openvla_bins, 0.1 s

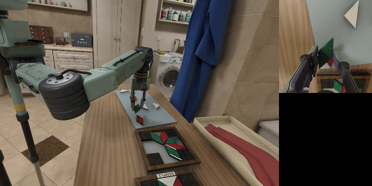R -11 60 706, -10 91 41, 97 0 25, 33. Base. Camera 422, 10 -91 -40

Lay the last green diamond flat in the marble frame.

134 136 113 126 140 133 54 128 128 128
